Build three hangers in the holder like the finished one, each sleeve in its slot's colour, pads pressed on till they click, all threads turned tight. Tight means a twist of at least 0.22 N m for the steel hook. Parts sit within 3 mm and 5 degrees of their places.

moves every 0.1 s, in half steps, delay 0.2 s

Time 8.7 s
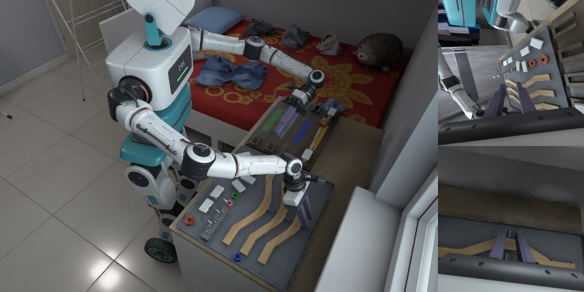C545 R575744390534591478447500415024e483659387 L553705464441555440538584539032e533658549

R503526500
R500520500
R499518501
R500512500
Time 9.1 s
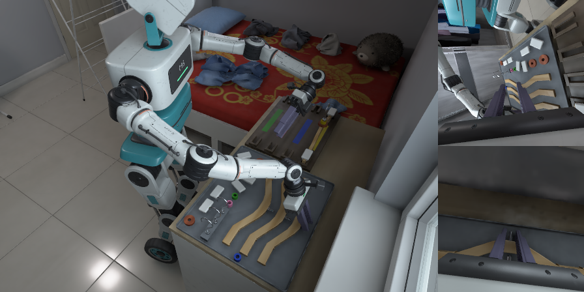C545 R576750390535591479447500415024e484662389 L553705464441555440538584539032e533658549

hold
hold
R500500500500500500476
hold
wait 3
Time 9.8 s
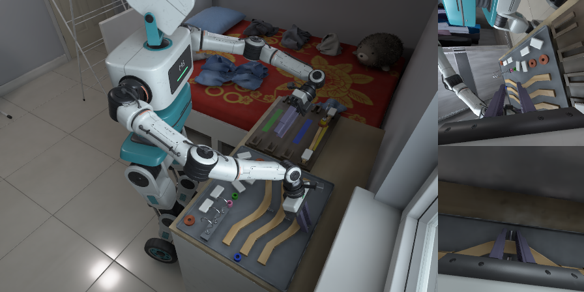C545 R576752390535591478447500415024e484663390 L553705464441555440538584539032e533658549

hold
hold
hold
R495480513500494497500
R490460527500486494500
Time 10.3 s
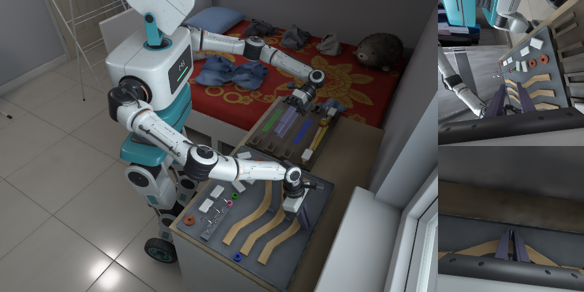C545 R576752390535591478447500415011e484663390 L553705464441555440538584539032e533658549

R482448545502478490500
R475448563503470486500
R472452572503466486500
R470456573503466486500
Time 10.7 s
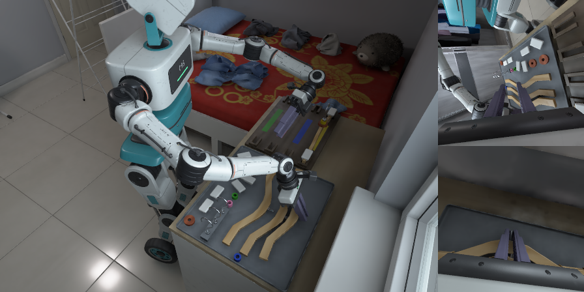C545 R573743398543589484459504409011e480659383 L553705464441554440538584539032e533658549

R469460574503466486500e468478470
R469464574502466484500
R469464574502466484500
R469466574503466486500
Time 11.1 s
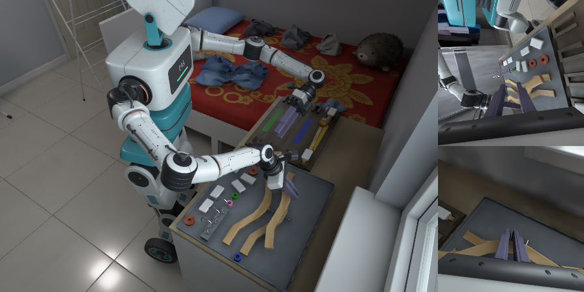C545 R566733414556583498484508402011e471654374 L553705464441554440538584539032e533658549

R470466573503466486500
R469466571502466484500
R467466573503466483500
R466468574503466483500
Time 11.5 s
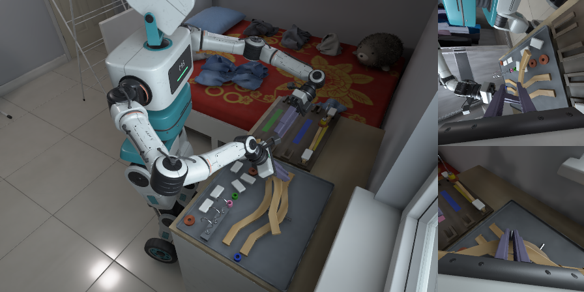C545 R558724432564575517515510402011e464653369 L553705464441554440538584539032e533658549

R466468574502466484500
R466470574503466486500
R466470574503466486500
R465470573502466484500
